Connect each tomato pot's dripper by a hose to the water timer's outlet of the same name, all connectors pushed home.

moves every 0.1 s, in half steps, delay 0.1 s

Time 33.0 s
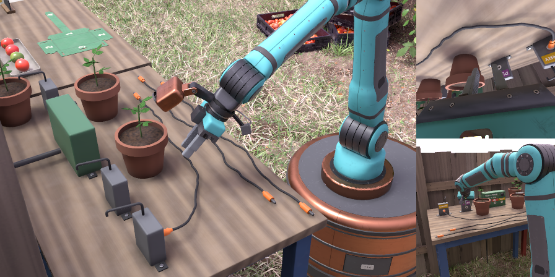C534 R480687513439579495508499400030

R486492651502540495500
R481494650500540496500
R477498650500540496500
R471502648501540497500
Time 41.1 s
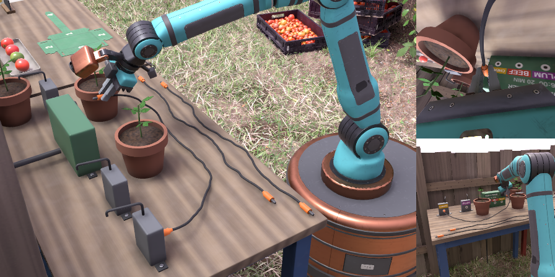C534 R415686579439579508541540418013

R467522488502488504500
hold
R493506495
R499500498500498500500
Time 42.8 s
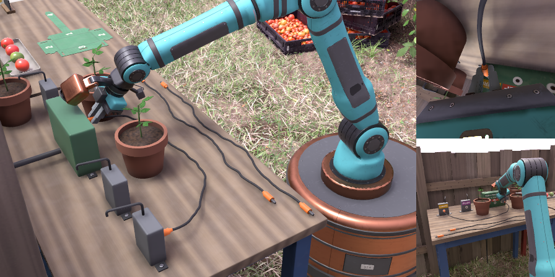C534 R407702574440580507546542422013

R488506490
R488500490
R488496490
R488496490
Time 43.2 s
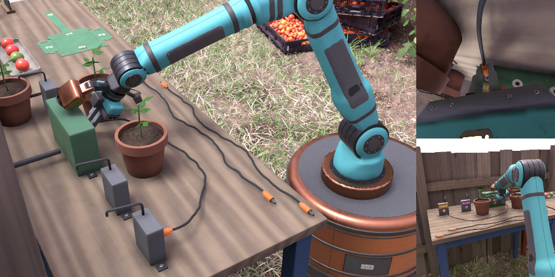C534 R405704572440580508546542422013

R488496490
R486498491
R489498492499500503500
hold
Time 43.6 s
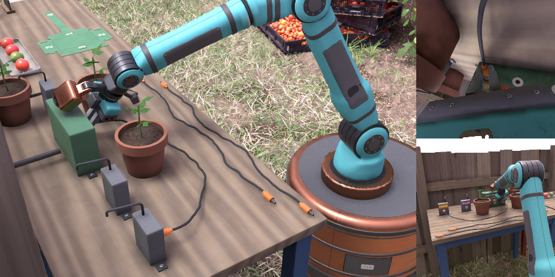C534 R403704571441580508547542422013

hold
hold
R493496495
R490496494
R486498490499498503500
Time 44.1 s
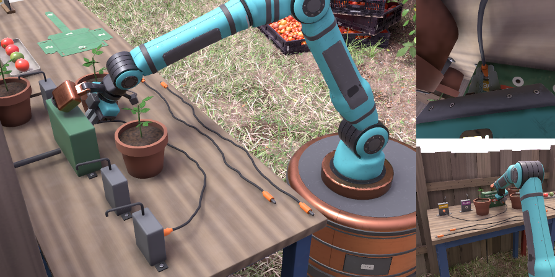C534 R403704570440580508546542422013

R483498489
R480498488
R479498486497496504500
R479498486
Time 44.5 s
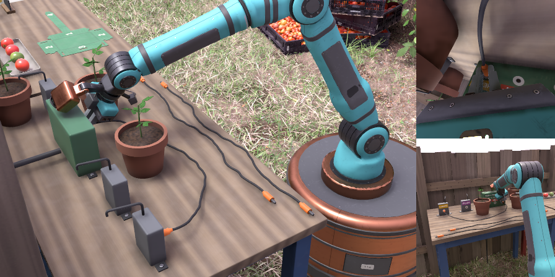C534 R402704570441580508547542422013

R483498489
hold
hold
R489498492498498505500
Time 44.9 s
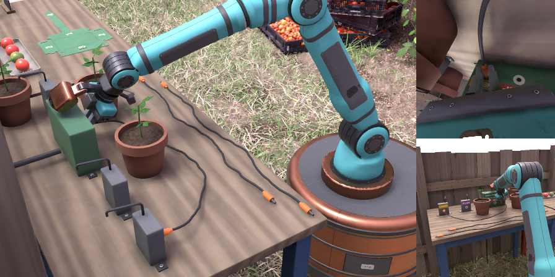C534 R401704570442581508547542422013

R495496496499498503500
R502496499500500500500
R507496501502500499500
hold
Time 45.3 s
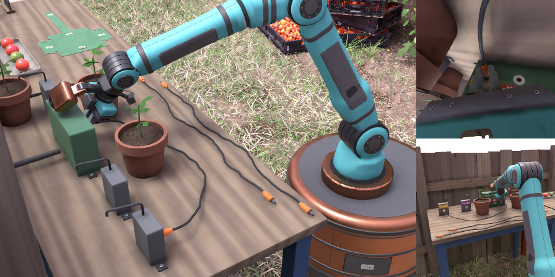C534 R401704570442581508547542422013

hold
R506496499501500497500
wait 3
R503496501500500500500
hold
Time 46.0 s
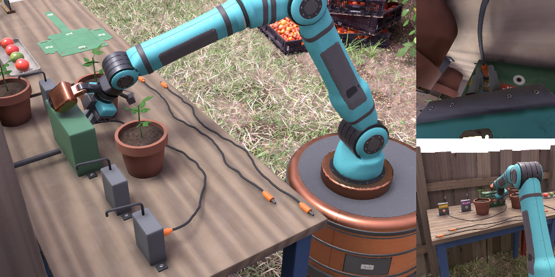C534 R401704570442581509547542422013

hold
hold
R503496501
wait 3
R503496501500500500517
hold
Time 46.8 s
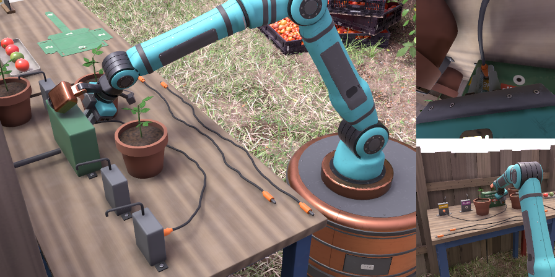C534 R401704570442581508547542422015

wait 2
R504494498
R512480498502504499500
R522464500499508498500
R539442502497514499500
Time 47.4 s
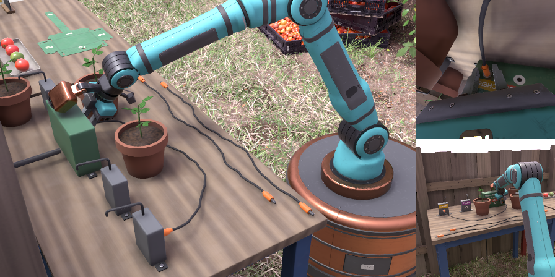C534 R401704570442581509547542422030

R554426508495520498500
R570416518492530497500
R580414528489538497500
R583418542487544498500
